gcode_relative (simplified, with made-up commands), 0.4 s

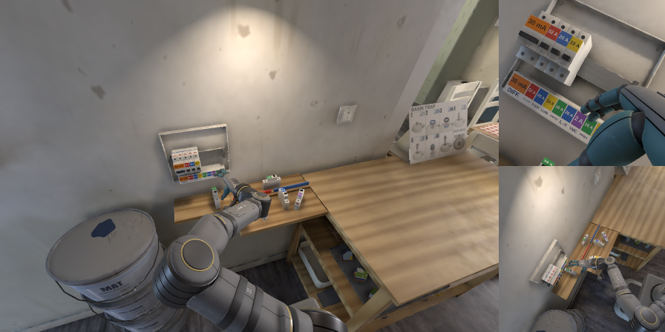R 585 79 987, 56 41 -73, 78 5 62, 81, tips 12 -7 104, 17 86 105, 3 86 105. Base. Head -17 38. Camera 22 134 1526, 75 -23 -62, -29 -96 0

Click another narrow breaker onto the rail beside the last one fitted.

G91 G1 X9.8 Y-1.0 Z-27.4 A-0.7 B15.1 C-0.5 S80.6
